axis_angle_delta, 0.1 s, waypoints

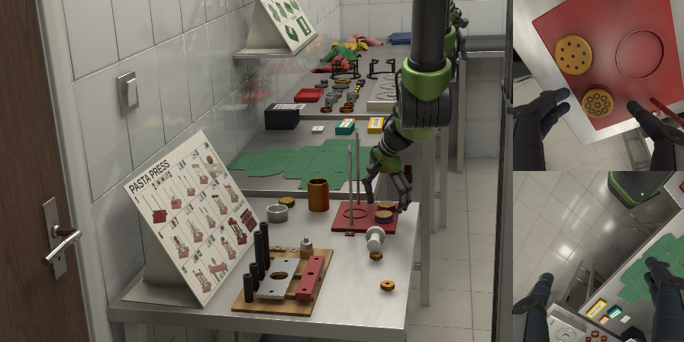R 65 -680 1109, 0 0 -100, 70 71 0, 126, tips 0 -75 146, 12 74 147, -12 74 147. L 208 -234 814, 0 0 -100, 87 -49 0, 81, tips 0 50 145, 12 -48 147, -12 -49 147. Base. Camera 37 1556 1522, 26 -91 -32, -96 -26 -7

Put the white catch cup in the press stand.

right position: 0.0 0.0 0.0; middle: 0.0 0.0 0.0
left position: 0.0 0.0 3.0; rotation: 0.02 0.90 -0.44 0.6; gripper: 8.1; thumb: 0.0 0.1 0.1; index: 0.0 0.0 0.0; middle: 0.0 0.0 0.0
base: 0.0 0.0 0.0
